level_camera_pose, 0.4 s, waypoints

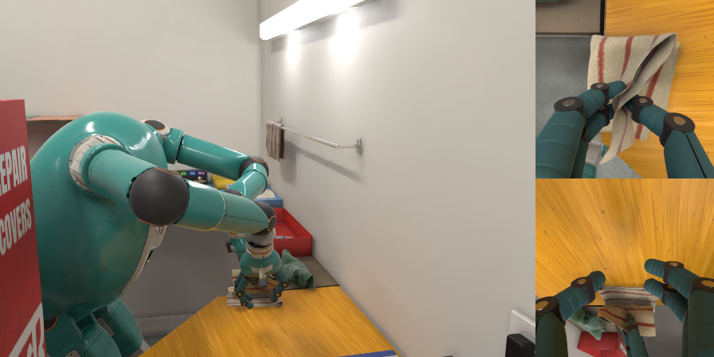R -16 491 1130, 2 92 39, -99 8 -13, 40, tips 0 -29 146, 12 28 147, -12 28 146. L -42 514 1313, 22 94 25, 21 20 -96, 0, tips 0 5 147, 12 -7 148, -12 -5 147. Base. Camera 1276, 0 18 98, 100 0 0
R496623533502592539401508487040t500500500i500500500m500500500 L490628578522594525521520404000t500500500i500500500m500500500 B500500500

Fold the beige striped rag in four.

R496623533501593538401507486040 L490631577521592534520530407000t500479488i500517491m500516492
